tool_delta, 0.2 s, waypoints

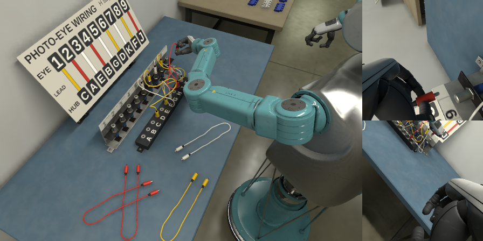R 598 717 943, 0 100 0, -97 0 25, 14, tips 17 26 106, 17 67 108, 6 44 74. L -32 744 964, -87 48 14, -14 4 -99, 1, tips 17 -35 106, 19 -56 108, 6 -45 63. Base. Camera 909, 0 80 60, 100 0 0

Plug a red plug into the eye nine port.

R500500500500500500499t500500500i500499500m500500499 L502492530505501501499t503480488i505520486m500501501 B500500500
